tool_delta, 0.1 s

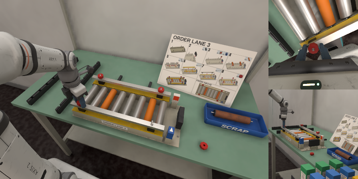R -242 513 427, 0 100 0, 75 0 -66, 39. Base. Camera 616, 1 71 71, 100 -1 0

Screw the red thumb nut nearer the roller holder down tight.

R500500499500500448500
